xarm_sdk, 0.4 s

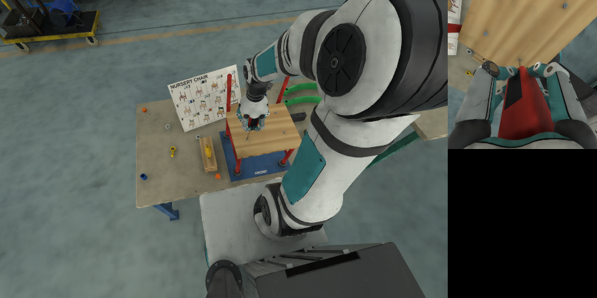R 423 -30 405, -2 -5 -100, -97 24 1, 37, tips 0 -28 146, 27 -8 146, 10 23 142, -9 25 144, -25 -5 145. Base. Head -12 62. Camera 5 173 1032, 46 -10 -88, -21 -98 0
arm.set_servo_cartesian([423.3, -30.3, 404.9, 179.5, -2.9, -104.1])
arm.set_gripper_position(198)
arm.move_thumb(0.0, -27.8, 145.8)
arm.move_index(26.8, -8.1, 146.1)
arm.move_middle(10.4, 23.0, 142.2)
arm.move_ring(-8.9, 24.7, 143.7)
arm.move_little(-24.6, -4.6, 144.8)
base.move(0.0, 0.0, 0.0)
head.move(-12.1, 62.0)

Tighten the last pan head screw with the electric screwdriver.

arm.set_servo_cartesian([431.8, -13.8, 431.1, 179.6, -3.1, -105.1])
arm.set_gripper_position(120)
arm.move_thumb(1.0, -2.5, 131.6)
arm.move_index(-7.3, 2.7, 123.2)
arm.move_middle(0.0, 0.7, 128.2)
arm.move_ring(1.6, -2.7, 125.8)
arm.move_little(7.3, 1.8, 124.0)
base.move(0.1, 0.0, 0.0)
head.move(-11.9, 62.0)
